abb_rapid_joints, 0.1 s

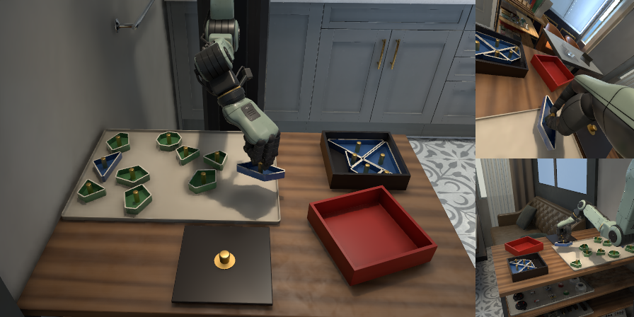R joints -7 10 98 29 -79 -45, 585 179 94, 4 5 -100, 58 81 6, 0, tips 19 42 149, 22 69 150, 8 54 76, -13 51 67. Torso joints 726. Camera 1348 238 707, -78 -12 -62, -15 99 0
MoveAbsJ [-7.3,10.0,97.9,28.9,-79.2,-45.3], vmax, fine, tool0;
g_MoveTo 0.5;
Set_thumb [19.5,41.7,148.6];
Set_index [21.5,68.7,150.2];
Set_middle [8.4,53.8,75.8];
Set_ring [-13.4,51.4,67.2];
Set_torso [726.1];

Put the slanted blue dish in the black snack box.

MoveAbsJ [-14.2,5.1,104.5,20.3,-73.9,-30.2], vmax, fine, tool0;
g_MoveTo 0.0;
Set_thumb [20.5,50.0,146.0];
Set_index [23.1,61.2,147.8];
Set_middle [8.4,53.9,76.2];
Set_ring [-13.3,51.0,67.4];
